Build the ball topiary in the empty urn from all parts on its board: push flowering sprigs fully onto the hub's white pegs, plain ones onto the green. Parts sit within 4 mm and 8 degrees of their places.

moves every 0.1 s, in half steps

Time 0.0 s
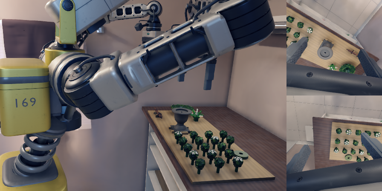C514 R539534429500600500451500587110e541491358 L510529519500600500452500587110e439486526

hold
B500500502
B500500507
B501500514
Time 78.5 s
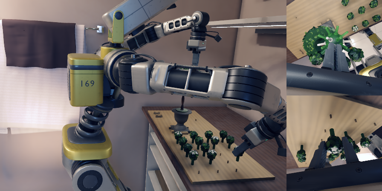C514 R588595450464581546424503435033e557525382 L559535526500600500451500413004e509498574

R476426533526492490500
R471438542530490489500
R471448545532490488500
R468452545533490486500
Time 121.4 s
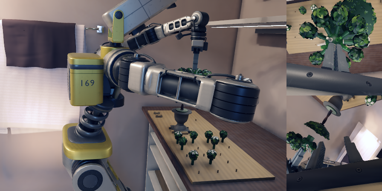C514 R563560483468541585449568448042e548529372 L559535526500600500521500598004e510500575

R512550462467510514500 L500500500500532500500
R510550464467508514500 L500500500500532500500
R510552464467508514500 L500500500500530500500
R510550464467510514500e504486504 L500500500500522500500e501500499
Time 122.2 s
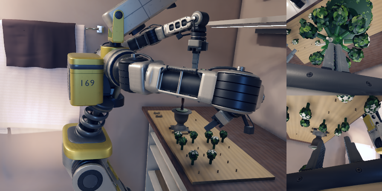C514 R568582467467572561430524433042e549525373 L559535526500600500550500587004e511502575

R508552464468508512500
R508562464467510514500
R504572475474508510500
R499580490486504505500
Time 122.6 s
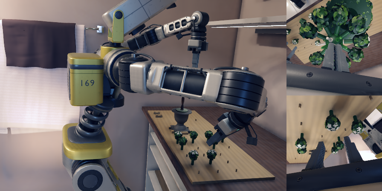C514 R569595460463581546424502435042e553526377 L559535526500600499549500587004e511502575

R493572498
R492552497e509510510
R495528497e504504507
R499508499
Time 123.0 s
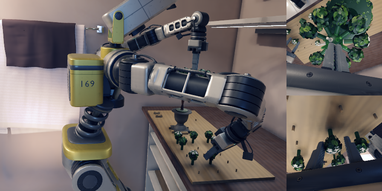C514 R568607459463582544424500435042e555530380 L559535526500600499549500587004e511502575

hold
hold
hold
R500500500499500501497 L500498500
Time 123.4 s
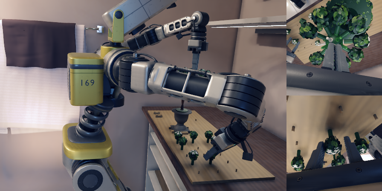C514 R568607459463582544424501435042e555530380 L559535526500600499549500587004e511501575

R500500500499500501496
R500500500500500500497
hold
R500500500500500500497
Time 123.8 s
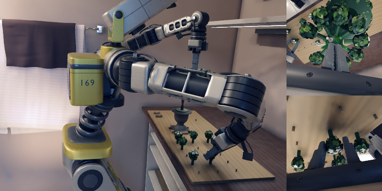C514 R568607459463582544424500435036e555530380 L559535526500600499549500587004e511501575

hold
R497500500500500500497
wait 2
R501500501
R504500504
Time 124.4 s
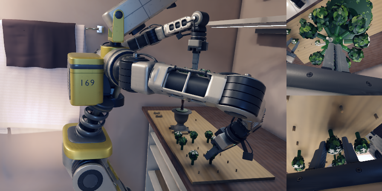C514 R568607459463582544424500435033e555530380 L559535526500600499549500587004e511501575

R505494506
R505484506
R504456504
R501428504503500497496
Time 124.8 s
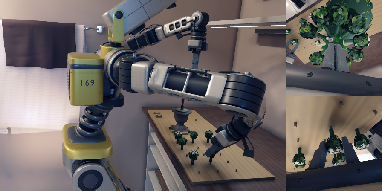C514 R568603460463582544424500435033e555528380 L559535526500600499549500587004e511501575

R496418514513496494508
R490422525525492491500
R488434532530492489500
R488446535532492488500
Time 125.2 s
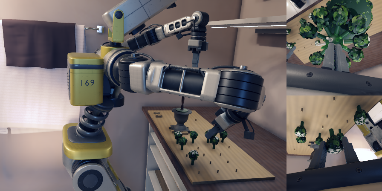C514 R567586465466577554427515433033e551525375 L559535526500600499549500587004e511501575

R488452535532490488500
R487454533533490486500
R485454535535490488500
R487454533533490489500
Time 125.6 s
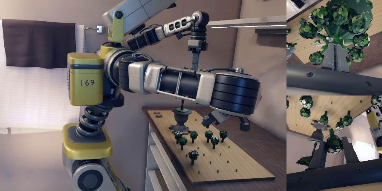C514 R564576472468565569435538435033e548527372 L559535526500600499549500587004e511501575

R487452533532490488500
R485452535533492486500
R485452535533492486500
R486452532533490486500
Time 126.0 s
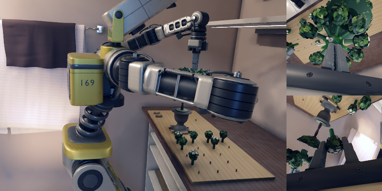C514 R561565480469549581444560443033e547528371 L559535526500600499549500587004e511501575

R486452532532490488500
R486452532533490489500
R486452532535490488500
R484452530533492486500e508510509
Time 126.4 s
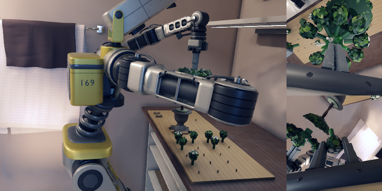C514 R558555487466531589455578456033e548531372 L559535526500600499549500587004e511501575

R484450530532492488500e511510512
R484450530532490488500e513516515
R485452535533490486500
R486452542532490488500
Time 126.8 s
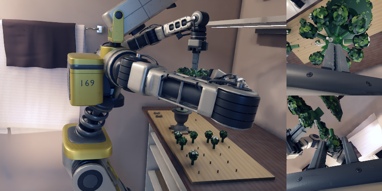C514 R555545493463515592465589471033e551535375 L559535526500600499549500587004e511501575

R494462554525494491500
R505478565
R507490550
R503496521500500500500
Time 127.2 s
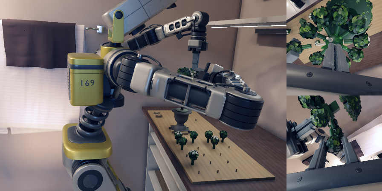C514 R554538506459503591470594483033e558538386 L559535526500600499549500587004e511501575

hold
hold
R501502499497500500509
R501502499494498500500
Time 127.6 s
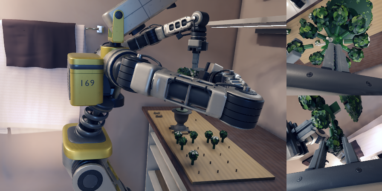C514 R554538506459504591470594483033e558537386 L559535526500600499549500587004e511501575

R503500500494498500500
R501502501496500501500
R500502506
R501502510
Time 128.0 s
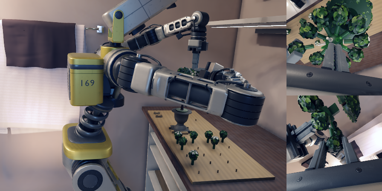C514 R555538506459507591470593480033e559536387 L559535526500600499549500587004e511501575

R502502514
R502504514
R503504516
R503504519
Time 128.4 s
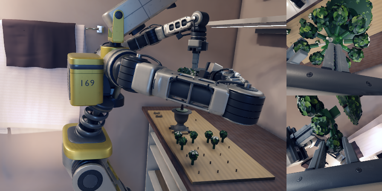C514 R555539509459507591470593480034e561536390 L559535526500600500549500587004e511501575

R502504517
R502502514
hold
hold
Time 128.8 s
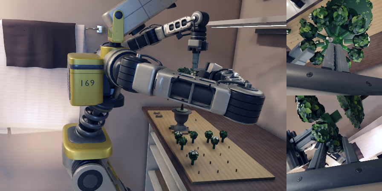C514 R556539512459507591470593480034e562537392 L559535526500600499549500587004e511501575

R500500500
hold
R500500500500498500510
R500500500500500500508
R500500500500500500500
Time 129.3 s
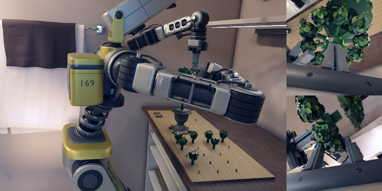C514 R556539513459507591470593480044e562537392 L559535526500600499549500587004e511501575

hold
R500500494
R505496469
R506496441499500501500
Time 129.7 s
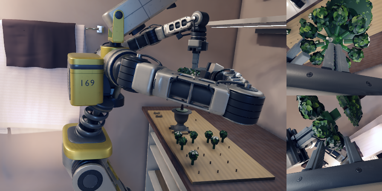C514 R556539508459507591470593479042e561537390 L559535526500600499549500587004e511501575

R505508428490504504500
R501524435480506507500
R497538457472508511500 L500500500500494500500
R494548481468508512500 L500500500500486500500
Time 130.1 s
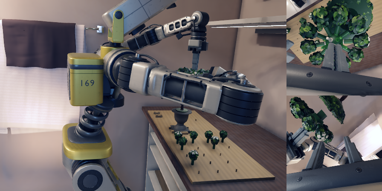C514 R556545496462519591463586466042e554533379 L559535526500600499546500589004e511501575

R492552491468510512500 L500500500500478500500
R491552490468510512500 L500500500500470500500
R491550487467510514500e500466500 L500498500500468500500e500500500
R491550490465510512500 L500498500500468500500e496490498
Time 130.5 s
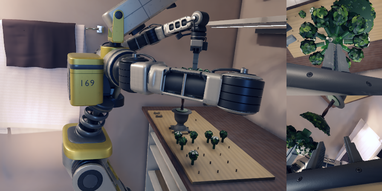C514 R554556494466537586451572450042e553527378 L559535526500600500526500597004e511501575

R491552490465510512500 L500500500500468500500
R489552488467510514500 L500500500500468500500
R491550487467510514500 L500500500500468500500
R491550487468510512500 L500498500500470500500
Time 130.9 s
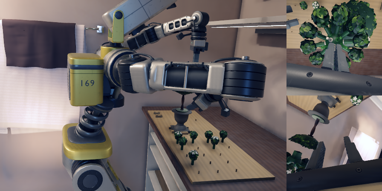C514 R552568491468555577441552438042e555521380 L559535526500600500502500600004e510499575

R488550487467510511500 L500498500500476500500
R488550487465510512500 L500500500500482500500
R491550487467510514500
R491550487467510514500 L500500500500498500500
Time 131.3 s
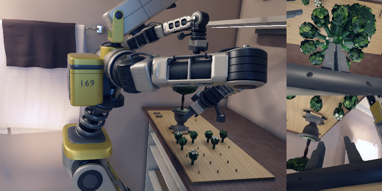C514 R550579488467569564432529433042e558515386 L559535526500600500491500600004e510499575

R489548485467510514500
R487550485468510512500
R488558487468510512500e520504541
R488568489470508511500e523526538
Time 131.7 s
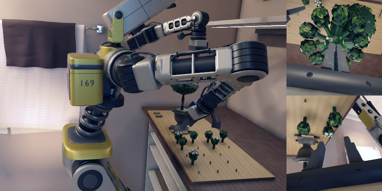C514 R547591485464580548425506434042e562512395 L559535526500600500491500600004e510499575

R489576497480504507500e523536541
R490578504491502502500e518546529
R490562501e510546508
R492538497
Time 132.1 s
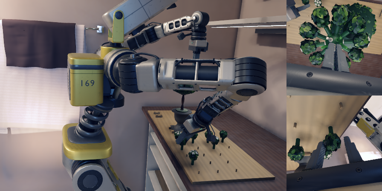C514 R545606485463582543424500435042e566521401 L559535526500600500491500600004e510499575

R497516497
hold
hold
hold
R500500500500500500497
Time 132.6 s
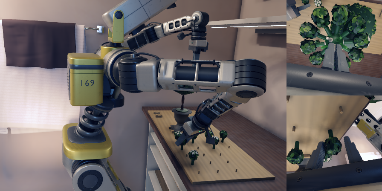C514 R545607485463582543424500435042e566523401 L559535526500600500491500600004e510499575

hold
R500500500500500500497
hold
R499500499500500500497
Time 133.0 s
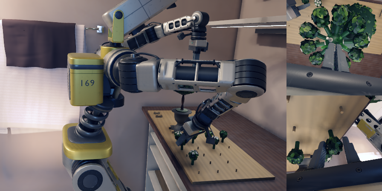C514 R545607485463582543424500435036e566523401 L559535526500600500491500600004e510499575

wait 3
R500500500
R505500503
R507494505
R505486503
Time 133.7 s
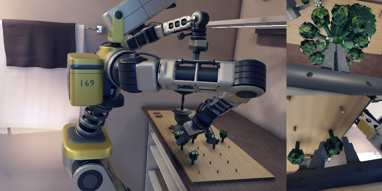C514 R545607485462582543424499435035e566523401 L559535526500600500491500600004e510499575

R504462504
R504430504501502501500
R508408506504508504500
R516398509510514508500
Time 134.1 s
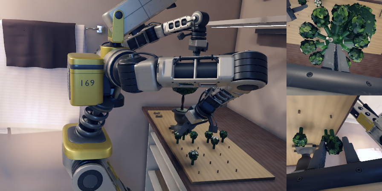C514 R546593486463581545422500437035e564517397 L559535526500600500491500600004e510499575

R527394516514520512500
R533394522516524518500
R536396522517526519500
R538396522518528517500
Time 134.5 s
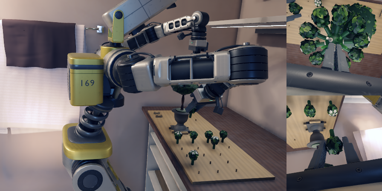C514 R553570490463571560413496451035e559513389 L559535526500600500491500600004e510499575

R538394522518528517500
R538394522518528517500
R538394522519528518500
R538394522519528518500
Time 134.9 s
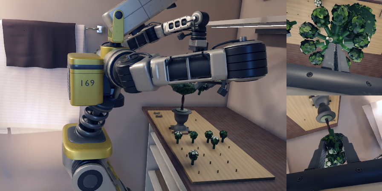C514 R562546495470557576405490470035e556510385 L559535526500600500491500600004e510499575

R534398529516526515500
R523402544515522514500e500462521
R508422557509514510500e506458537
R490450563504508504500
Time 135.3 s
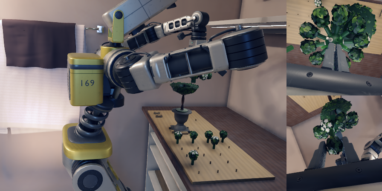C514 R567526504478547586403482484035e556503389 L559535526500600500491500600004e510499575

R485474549
R492490524
hold
hold
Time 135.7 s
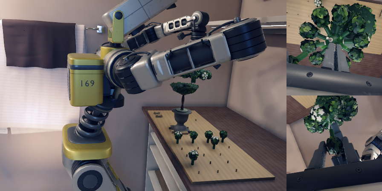C514 R565522511479546586403482486035e557499394 L559535526500600500491500600004e510499575

hold
hold
R497508505511500503496
R497516511521502505509
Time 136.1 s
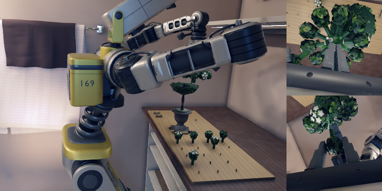C514 R564524512478541589403481485034e558501393 L559535526500600500491500600004e510499575

R498518515525502507500
R495518515524502506500
R495514512514502504500
R497510508
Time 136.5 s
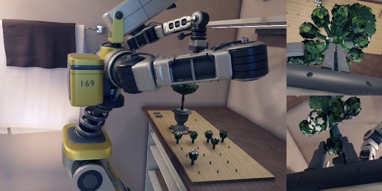C514 R564527514478528594403480484035e560511392 L559535526500600500491500600004e510499575

R497510508
R497512508
R495514510
R495516512
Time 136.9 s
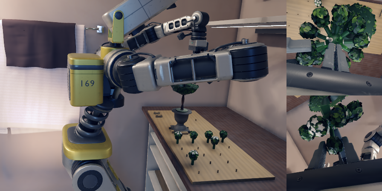C514 R563530516478528593403480484035e561512394 L559535526500600500491500600004e510499575

R497514511
R498512507
R498506504
hold
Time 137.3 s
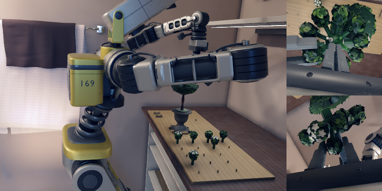C514 R562531518478528593403480484035e562512396 L559535526500600500491500600004e510499575

hold
hold
R500500500500500500510
R500500500500500500503
R504490486500500500497
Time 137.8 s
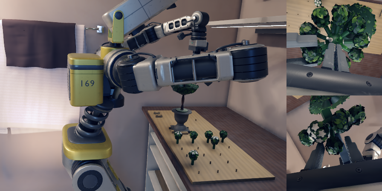C514 R562532518478528593403480484038e562512396 L559535526500600500491500600004e510499575

R512474460
R513480434497496497500
R509512420490492492497
R499548421485490489500 L500500500500496500500
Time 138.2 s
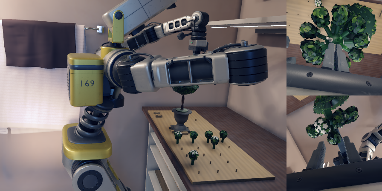C514 R564530505477532592403482482039e557513386 L559535526500600500491500600004e510499575

R488580430480488486500 L499500501500488500500
R481596437477486486500 L499498501500480500500
R479596435477486486500 L500498500500472500500
R480594432478486485500 L500500500500468500500
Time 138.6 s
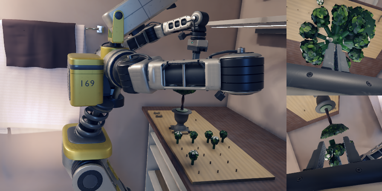C514 R561549490472548583404489475039e552517377 L559535526500600500476500597004e509498575

R480592430477484483500 L500500500500466500500
R480592427475484485500 L500498500500466500500e496488498
R480590427475486485500 L500498500500466500500
R480590427477486483500 L500500500500466500500
